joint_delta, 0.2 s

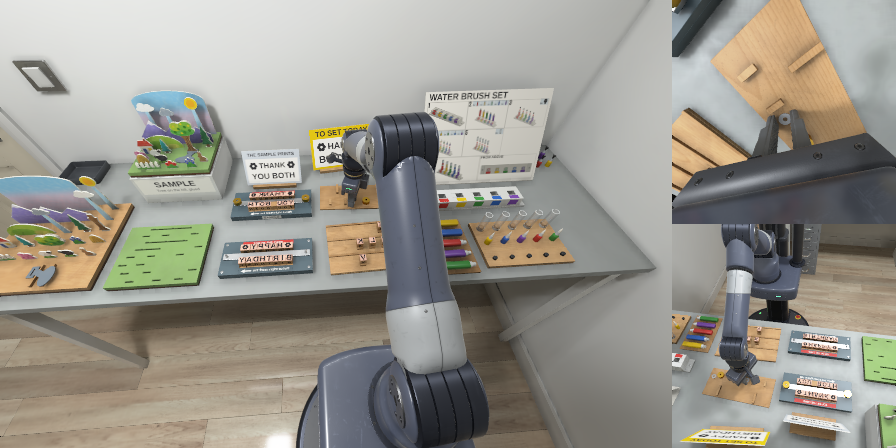R joints -5 60 59 0 61 116, 640 48 18, 0 0 -100, 93 -37 0, 20. Torso joints 486. Base. Camera 17 148 685, 62 -5 -78, -7 -100 0

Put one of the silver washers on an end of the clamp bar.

R500501501500498500480 B500500500
